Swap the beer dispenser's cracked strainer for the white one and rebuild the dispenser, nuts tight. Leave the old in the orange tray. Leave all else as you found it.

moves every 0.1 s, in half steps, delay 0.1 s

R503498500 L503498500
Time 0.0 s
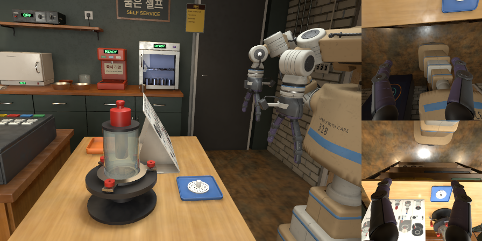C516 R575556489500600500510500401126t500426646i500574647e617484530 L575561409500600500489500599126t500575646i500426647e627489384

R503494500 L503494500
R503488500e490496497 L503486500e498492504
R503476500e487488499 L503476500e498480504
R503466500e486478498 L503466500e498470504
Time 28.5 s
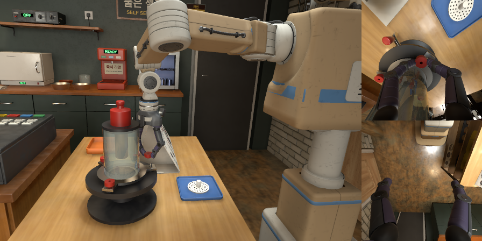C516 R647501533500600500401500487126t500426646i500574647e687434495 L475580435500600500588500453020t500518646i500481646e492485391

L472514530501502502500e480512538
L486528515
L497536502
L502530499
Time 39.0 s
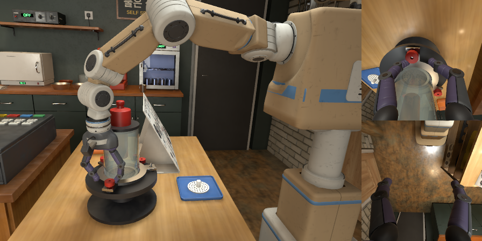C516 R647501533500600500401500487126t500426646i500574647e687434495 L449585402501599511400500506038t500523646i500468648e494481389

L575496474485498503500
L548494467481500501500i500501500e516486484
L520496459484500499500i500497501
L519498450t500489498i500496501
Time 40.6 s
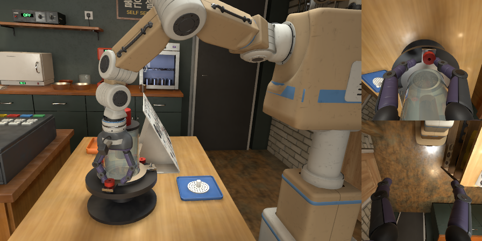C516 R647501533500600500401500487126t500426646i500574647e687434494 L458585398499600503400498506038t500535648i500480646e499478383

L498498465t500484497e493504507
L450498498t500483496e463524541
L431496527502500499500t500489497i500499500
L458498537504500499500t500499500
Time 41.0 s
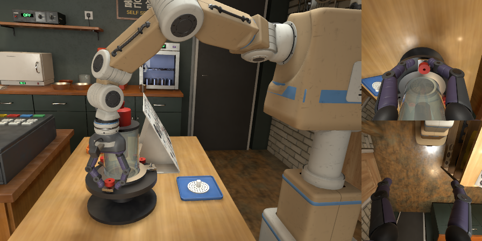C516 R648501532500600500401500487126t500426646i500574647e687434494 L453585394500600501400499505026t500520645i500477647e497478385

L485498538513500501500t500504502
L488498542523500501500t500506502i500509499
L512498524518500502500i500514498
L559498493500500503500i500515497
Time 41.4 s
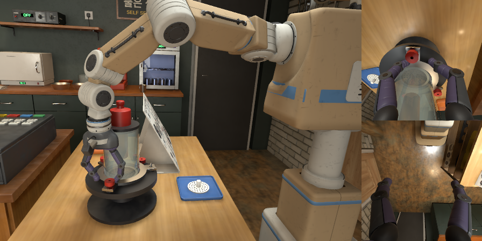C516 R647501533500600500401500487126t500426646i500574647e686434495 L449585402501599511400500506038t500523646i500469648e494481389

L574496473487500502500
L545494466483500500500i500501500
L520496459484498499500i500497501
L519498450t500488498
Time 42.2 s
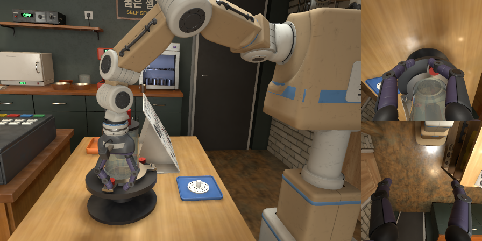C516 R647501532500600500401500487126t500426646i500574647e687434494 L461585391499600501400499505026t500520645i500477647e501476381

Lt500505501
L475500506
L432500518499500498500
L424500531500500500500t500501501
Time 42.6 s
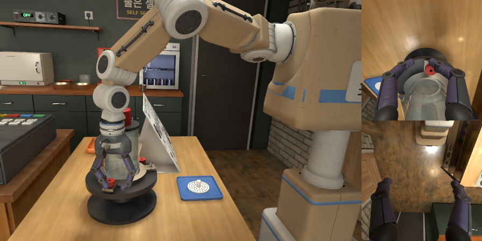C516 R647501532500600500401500487126t500426646i500574647e686434495 L457586392500600500400500505030t500523645i500477647e500477382

L458498537504500499500
L485496538514500502500
L487498544524500503500i500512498
L510498525518500502500i500517498e514508478
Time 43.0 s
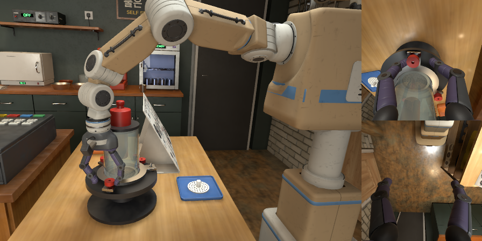C516 R647501532500600500401500487126t500426646i500574647e686434495 L449586400501600506400501505044t500524646i500463648e493481390

L559498493498500501500i500518497e534488454
L575496472485500503500i500512498e537478455
L546494465482500503500i500502500
L521496461484500499500i500496500
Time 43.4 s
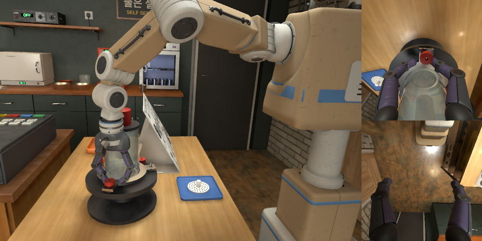C516 R647501532500600500401500487126t500426646i500574647e687434495 L458586400499600505400499506031t500529647i500482646e498479383

L518498453t500491498i500495501
L494498467t500487497
L448498500t500485497i500498501
L432496525502500499500t500492498
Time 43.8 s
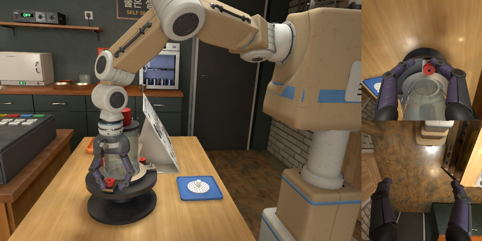C516 R647501532500600500401500487126t500426646i500574647e687434495 L457586393500600500400500505030t500524646i500478646e499478383

L459498536506500501500t500501500i500499500
L483498539514500502500t500504501
L487498544526500502500i500511498
L510498525i500517498
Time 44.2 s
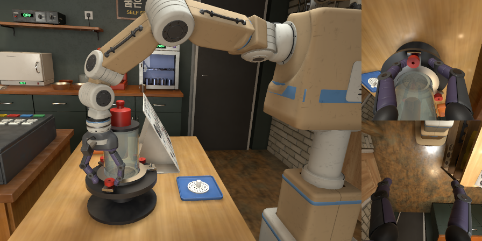C516 R647501532500600500401500487126t500426646i500574647e686434495 L449586400501600506400501506043t500523646i500463648e493481390

L558498496498500501500i500518496
L574496473487500502500i500513497e537480455
L545494466484500501500i500502499
L520496462486498500500i500496501
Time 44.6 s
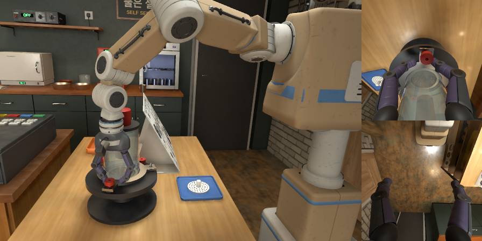C516 R647501533500600500401500487126t500426646i500574647e687434495 L458586400500600505400499506031t500530647i500482645e498479383

L518498453t500491498
L506498459t500487497i500496501
L476498480499500498500t500486497
L462496505499526498500t500492499
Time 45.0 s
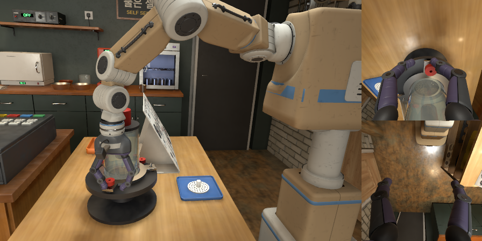C516 R647501532500600500401500487126t500426646i500574647e687434495 L458586391500600500400500505030t500524646i500477646e500478382

L477496519500572500500t500500501
L494496523500604500500t500503501
L504494524500614500500t500504501e487480526
L505494518500592500500
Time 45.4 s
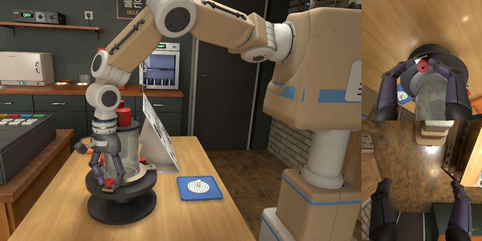C516 R647501533500600500401500487126t500426646i500574647e687434495 L454586396500600499418501557029t500522646i500477646e495476389

L505496507501544502500
hold
L502498499
hold
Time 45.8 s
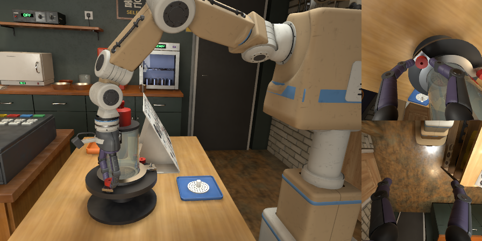C516 R647501532500600500401500487126t500426646i500574647e687434495 L454585397500600499439500579031t500524646i500477646e494474391

Lt500495500i500504501
hold
Lt500494500i500505500
Lt500494500i500503500
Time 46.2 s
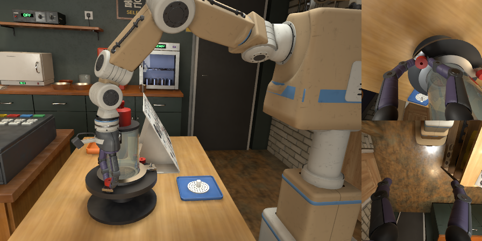C516 R647501533500600500401500487126t500426646i500574647e687434495 L454585397500600500439500579024t500520646i500479647e494474391

Lt500494498i500509497
Lt500489495i500518493
Lt500485493i500525489
Li500523490
L503494498i500523490
L503488498502498499500t500485494
L504486499502476499500
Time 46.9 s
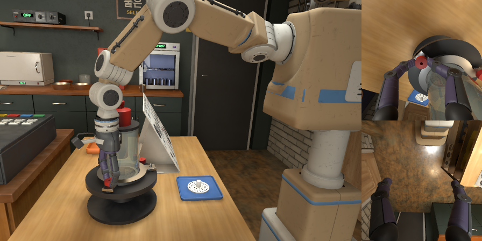C516 R647501533500600500401500487126t500426646i500574647e687434495 L454585397500600500438500579021t500518646i500481646e494474391

L504488499500438500500
L504490499498412501500
L503496498500402500500e506524484
L502498499500402500500
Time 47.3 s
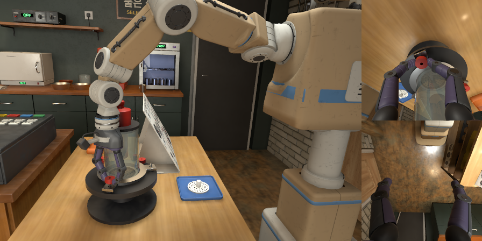C516 R647501533500600500401500487126t500426646i500574647e687434495 L454584398500600500409500542020t500518646i500481646e495475389

L502498499500400500500
L502496499500400500500
L502496499500400500500e505530487
L502496499500422500500
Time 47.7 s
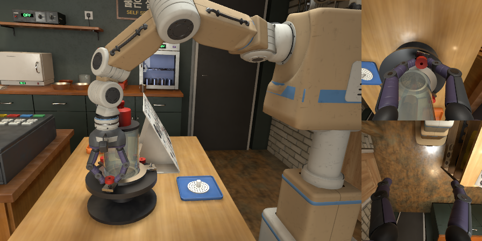C516 R647501533500600500401500487126t500426646i500574647e687434495 L454584397500600500405500470020t500518646i500481646e497479385

L503498498500462500500
hold
L503496500
hold
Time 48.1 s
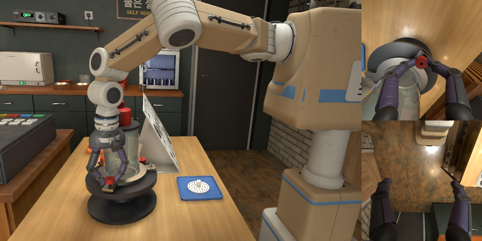C516 R647501533500600500401500487126t500426646i500574647e687434495 L454584397500600500416500446020t500518646i500481646e498483384

hold
hold
hold
hold
L503484498
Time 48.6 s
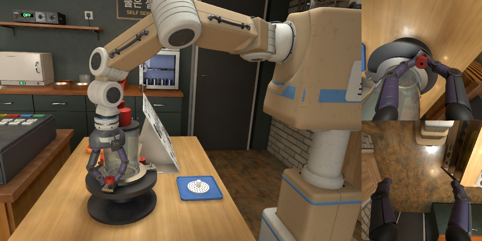C516 R647501533500600500401500487126t500426646i500574647e687434495 L454584397500600500416500446020t500518646i500481646e497483384

L506474498
L520474498
L540482499
L553492499
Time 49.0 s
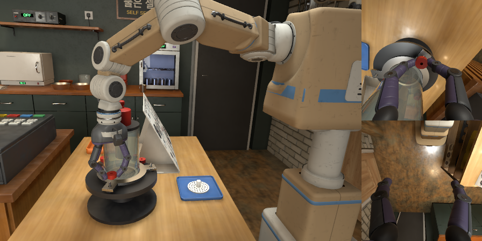C516 R647501533500600500401500487126t500426646i500574647e687434495 L457580398500600500415500447020t500518646i500481646e499480382

L557500504
L553508509
L543516509502502499500
L525530504
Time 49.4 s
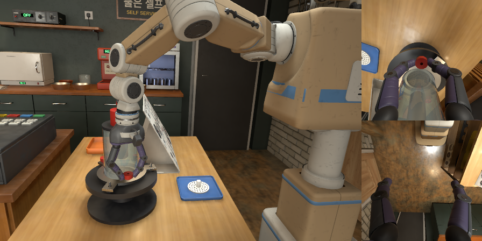C516 R647501532500600500401500487126t500426646i500574647e687434495 L468581399500600500415499447020t500518646i500481646e505479376

L511538502
L504532499500500500500
L502518499
hold
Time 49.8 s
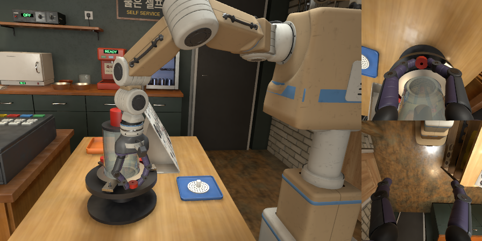C516 R647501533500600500401500487126t500426646i500574647e687434495 L470589399500600500415500447020t500518646i500481646e504483376

hold
hold
L502498499
Lt500488495i500517494
Lt500496499i500506499
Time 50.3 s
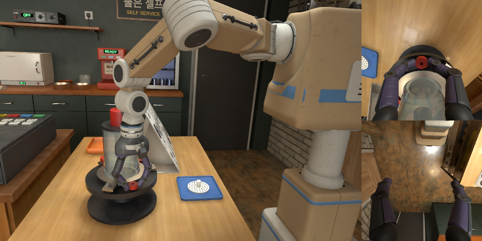C516 R647501533500600500401500487126t500426646i500574647e687434495 L470589399500600500415500447020t500518646i500481646e504483376

Lt500501500i500499500
Lt500503500i500497500
Lt500505500i500496500
Lt500509500i500492500
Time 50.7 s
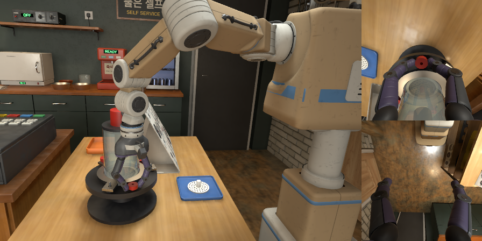C516 R647501533500600500401500487126t500426646i500574647e687434495 L470589400500600500415500447025t500520646i500479647e504483376

Lt500507500i500495500
Lt500503500
L503494498
L503476498
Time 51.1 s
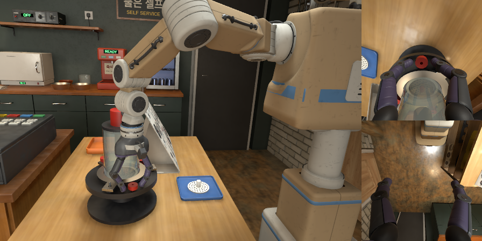C516 R647501533500600500401500487126t500426646i500574647e687434495 L470589400500600500415500447038t500528646i500473647e504483376

L502458499e510484493
L498452497500504500500
L494458495500512500500
L478470486500532500500
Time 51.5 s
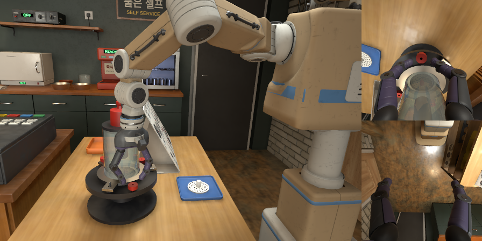C516 R647501532500600500401500487126t500426646i500574647e687434495 L469583399500600500415500448038t500527646i500473647e506480375

L460486481500556500500
L440494484500576500500
L426496488500592500500
L420496500501600502500
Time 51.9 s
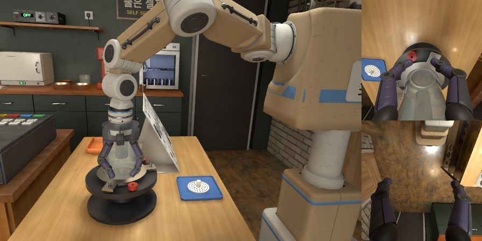C516 R647501532500600500401500487126t500426646i500574647e686434495 L461579397500600500401500483038t500527646i500473647e502476380

L422498513501600502500
L429496531500598503500
L433496544500600503500
L446496555500600503500
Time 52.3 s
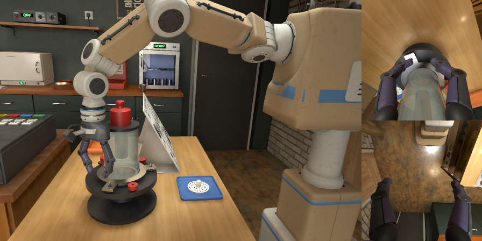C516 R647501533500600500401500487126t500426646i500574647e687434495 L444579400501600501415500553038t500527646i500473647e491476396

L458498566501600502500
L473498573501600502500
L486496578501600502500e484518548
L502496579501600502500e490508539
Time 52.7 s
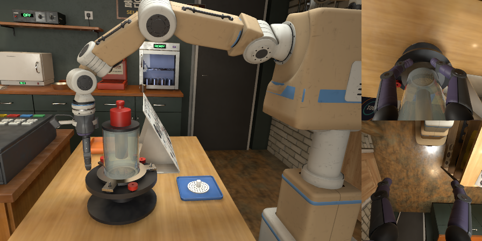C516 R647501533500600500401500487126t500426646i500574647e687434495 L434579414501600500473500596038t500527646i500473647e485479411

L516496575501596502500e495496531
L528498564500588500500e498490521
L530498553500576500500e498496514
L523508533500552500500e496506512
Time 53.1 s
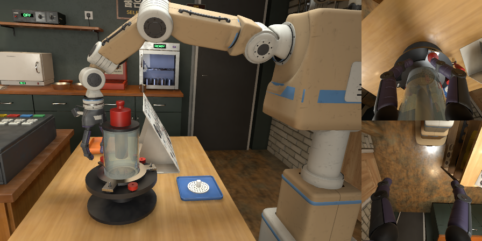C516 R647501533500600500401500487126t500426646i500574647e687434494 L436579430501600500542500591038t500527646i500473647e484478417

L514520517500526500500
L508524504
L504520499503502500500
L503516498
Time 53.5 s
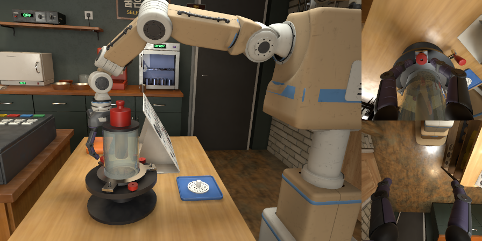C516 R647501533500600500401500487126t500426646i500574647e687434495 L439583435501600499564500577038t500527646i500473647e483479419

L503510498
L503504498
hold
L503498498
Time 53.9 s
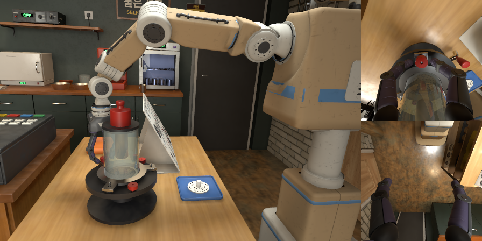C516 R647501533500600500401500487126t500426646i500574647e687434495 L439586435501600500564499577038t500527646i500473647e483481419

hold
L503496498
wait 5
L505496497
hold
hold
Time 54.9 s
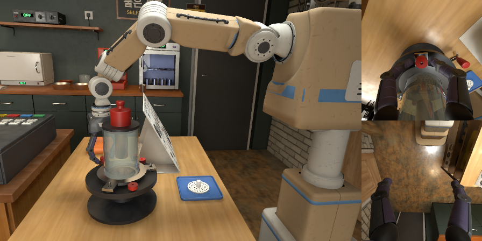C516 R647501533500600500401500487126t500426646i500574647e687434495 L439586435501600500564499577038t500527646i500473647e483481419

hold
Lt500494500i500506500
hold
Lt500494500i500506500
Lt500494500i500506500
